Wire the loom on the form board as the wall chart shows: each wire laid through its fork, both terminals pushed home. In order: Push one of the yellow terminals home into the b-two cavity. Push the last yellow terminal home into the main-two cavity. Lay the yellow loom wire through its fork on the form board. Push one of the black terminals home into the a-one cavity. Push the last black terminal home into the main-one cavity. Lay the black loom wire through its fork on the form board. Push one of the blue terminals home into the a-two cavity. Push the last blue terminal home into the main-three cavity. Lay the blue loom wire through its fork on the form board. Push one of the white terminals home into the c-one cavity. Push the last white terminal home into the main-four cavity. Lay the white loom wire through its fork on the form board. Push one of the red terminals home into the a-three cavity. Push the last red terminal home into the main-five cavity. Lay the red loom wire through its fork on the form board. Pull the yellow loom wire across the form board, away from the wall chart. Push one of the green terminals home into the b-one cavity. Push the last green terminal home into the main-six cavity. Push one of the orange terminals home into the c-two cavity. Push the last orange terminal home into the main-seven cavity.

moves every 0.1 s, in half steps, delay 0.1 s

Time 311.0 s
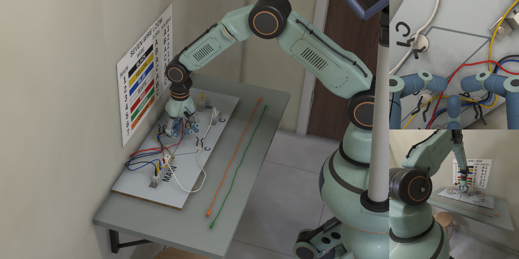C538 R490806634500600500401500511020t500482633i515509633m484509633e551686613

R500530500
R502518499
hold
hold
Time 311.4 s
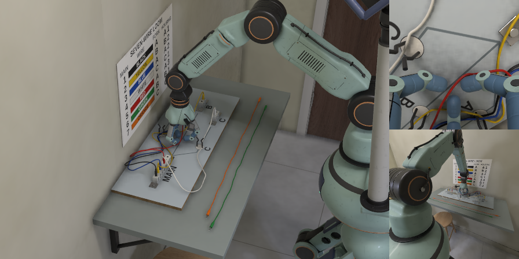C538 R490812634500600500401500510020t500482633i515509633m484509633e549690614

R500500500
Rt500506500i496497500m505498500
hold
Rt500505500i495497500m505498500
Rt500504500i495497500m505497500
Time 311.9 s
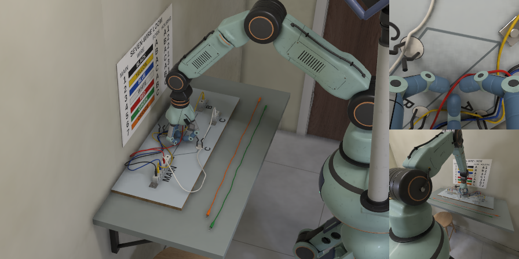C538 R490812633500600500401500510013t500486633i513507633m487507633e549690614

Rt500504500i495497500m504497500
Rt500505500i495497500m505497500
Rt500505500i494497499m505497500
Rt500506499i494497498m505497499
